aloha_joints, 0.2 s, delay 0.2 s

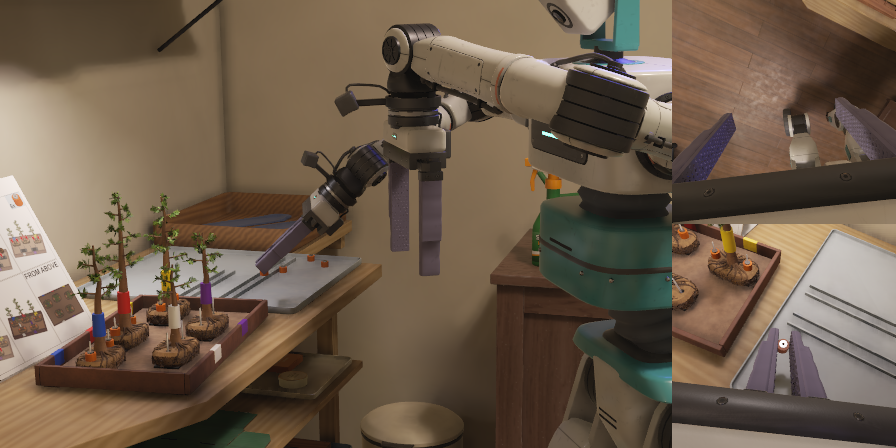R joints 96 88 -118 117 33 -41 68, 517 -456 80, 73 -12 -68, -16 -99 0, 14. L joints 106 42 -86 109 -74 99 -111, 408 165 232, 0 0 -100, 0 -100 0, 128. Torso joints 362. Base. Camera 783 1513 559, -20 -96 -20, -98 20 -2
[1.849, 0.734, -1.505, 1.908, -1.290, 1.736, -1.936, 1.00, 1.670, 1.543, -2.059, 2.046, 0.571, -0.710, 1.195, 0.11, 0.362, 0.000, 0.000, 0.000]

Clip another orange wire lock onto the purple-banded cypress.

[1.849, 0.734, -1.505, 1.907, -1.290, 1.736, -1.936, 1.00, 1.702, 1.421, -2.046, 1.829, 1.006, -0.466, 0.649, 0.00, 0.362, 0.000, 0.000, 0.000]
